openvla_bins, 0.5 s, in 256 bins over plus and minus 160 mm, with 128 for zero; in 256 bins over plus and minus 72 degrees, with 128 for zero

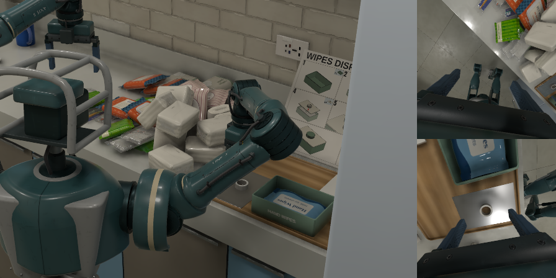R 90 68 1705, -1 88 48, -60 37 -71, 92. L -358 -195 1737, -2 88 48, 99 8 -10, 110. Base. Camera 943, 2 -88 -47

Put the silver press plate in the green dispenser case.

127 145 140 128 128 128 134 128 128 128 128 128 128 255 128 128 128
